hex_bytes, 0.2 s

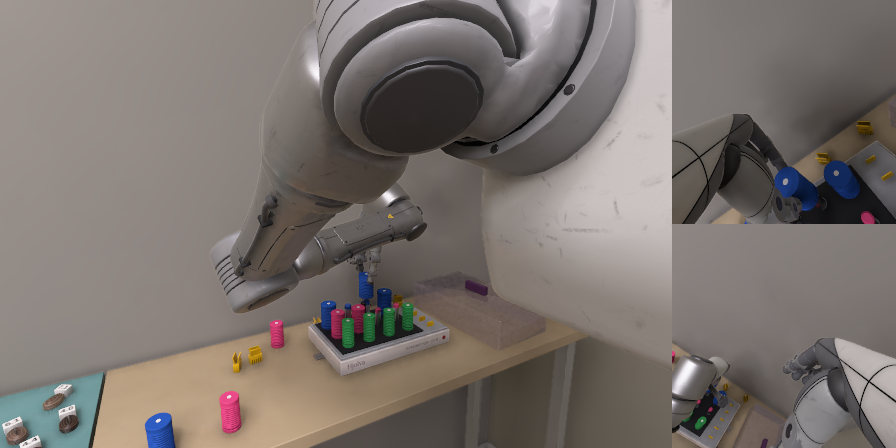R 247 -64 778, 0 100 0, -43 0 90, 104, tips 9 -10 133, 25 112 135, 7 113 135, -11 113 131. L 65 314 864, 0 100 0, 44 0 -90, 19, tips 14 -26 134, 16 -73 135, 7 -48 68, -12 -47 60. Base. Camera 466, -1 21 98, 100 2 0

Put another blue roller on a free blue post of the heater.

800800800800800800000800800800800800800800800800800800800800800800800800800F69800800800800800800800800800800800800800800800
